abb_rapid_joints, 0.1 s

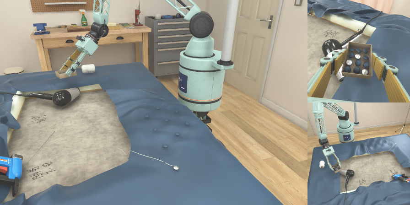R joints 29 47 122 121 43 14, 829 -212 915, 70 27 -66, 35 -94 -2, 78. Torso joints 149. Base. Camera 765 1291 1375, -29 -85 -44, -95 32 -1
MoveAbsJ [28.5,46.7,122.2,121.4,42.5,13.9], vmax, fine, tool0;
g_MoveTo 77.8;
Set_torso [148.9];
Set_base [0.0,0.0,0.0];

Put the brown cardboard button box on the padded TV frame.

MoveAbsJ [29.2,47.2,120.9,130.4,40.4,11.9], vmax, fine, tool0;
g_MoveTo 74.2;
Set_base [-0.1,0.2,0.0];
